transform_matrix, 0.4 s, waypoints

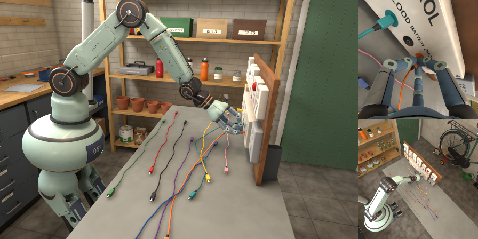R 673 55 102, 81 -6 -58, 23 -88 41, 4, tips 0 -12 146, 4 2 144, -12 7 146. Base. Camera 621 -855 477, -19 91 -36, 98 22 3
matrix: 0.533 0.229 0.814 0.673 0.469 -0.881 -0.059 0.055 0.704 0.413 -0.578 0.102; gripper: 0.004; thumb: 0.000 -0.012 0.146; index: 0.004 0.002 0.144; middle: -0.012 0.007 0.146
base: 0.000 0.000 0.000

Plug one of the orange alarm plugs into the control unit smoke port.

matrix: 0.521 0.222 0.824 0.679 0.471 -0.880 -0.060 0.054 0.712 0.419 -0.563 0.098; gripper: 0.000; thumb: -0.001 0.000 0.140; index: -0.001 -0.002 0.142; middle: 0.002 -0.005 0.136
